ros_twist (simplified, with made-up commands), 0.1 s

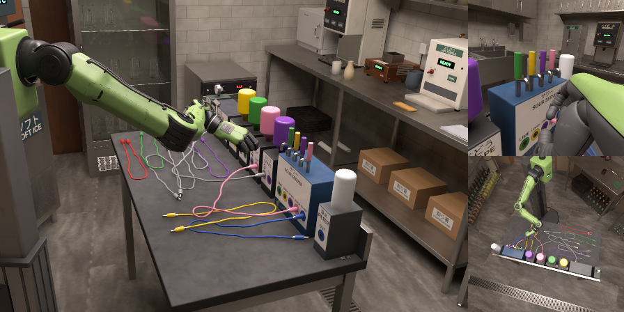R 345 -670 213, 22 -55 -81, -67 -69 28, 8, tips 17 31 106, 18 63 108, 6 44 74, -10 40 66. Base. Camera -1052 -650 845, 91 2 -42, 4 -100 4

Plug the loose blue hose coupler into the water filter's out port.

twist: {linear: {x: 0.000, y: 0.000, z: 0.000}, angular: {x: 0.00, y: 0.00, z: 0.00}}
gripper: {position: 0.008}
thumb: {thumb_x: 0.000, thumb_y: 0.000, thumb_z: 0.000}
index: {index_x: 0.000, index_y: 0.000, index_z: 0.000}
middle: {middle_x: 0.000, middle_y: 0.000, middle_z: 0.000}
ring: {ring_x: 0.000, ring_y: 0.000, ring_z: 0.000}
cmd_vel: {linear: {x: 0.001, y: 0.000}, angular: {z: -0.01}}
